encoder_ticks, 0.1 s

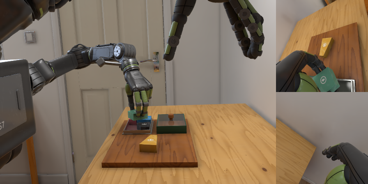R joints 113 37 -72 70 -104 95 -150, 583 -249 304, 0 0 -100, 100 0 0, 96, tips 15 -12 123, 21 106 124, 4 106 125, -13 107 122, -28 104 102. L joints 124 73 -115 117 113 -58 -19, 409 242 92, 0 1 -100, -53 85 1, 45, tips 15 -16 124, 24 -76 125, 6 -76 125, -11 -42 56, -22 -42 51. Torso joints 297. Base. Camera 523 -677 324, -11 98 -18, 99 10 -5
3336,2470,1231,2841,868,3131,345,96,15,-12,123,21,106,124,4,106,125,-13,107,122,-28,104,102,3460,2881,742,3381,3333,1391,1837,45,15,-16,124,24,-76,125,6,-76,125,-11,-42,56,-22,-42,51,297,0,0,2048

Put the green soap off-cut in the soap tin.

3336,2470,1230,2841,868,3131,344,96,15,-12,123,21,106,124,4,106,125,-13,107,122,-28,104,102,3404,2878,782,3317,3475,1299,1540,30,16,-29,122,23,-70,124,6,-69,123,-11,-42,56,-21,-41,52,297,0,0,2048
